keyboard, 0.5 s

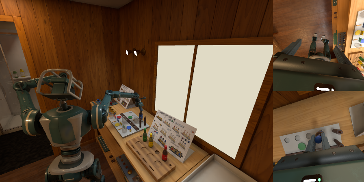R 55 706 1291, 29 94 19, 54 1 -84, 20. L -669 458 1102, 0 100 0, 99 0 16, 110. Base. Camera 893, 0 34 94, 100 0 0

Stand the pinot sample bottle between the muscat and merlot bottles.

R> r32 s1 x20
